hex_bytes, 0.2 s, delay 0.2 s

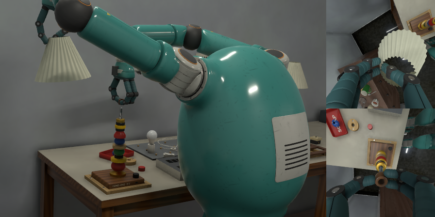R -122 315 1620, -1 100 0, 69 1 -72, 14, tips 0 -17 129, 12 14 131, -12 15 131. L -336 99 1445, -21 98 -3, 97 22 9, 0, tips 0 8 145, 12 -7 147, -12 -6 146. Base. Camera 601, 1 19 98, 100 -7 0

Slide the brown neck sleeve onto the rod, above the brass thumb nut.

7FB800809800800800FFF800800800800800800800800800800800800800800800FFF800800800800800800800800800800800800
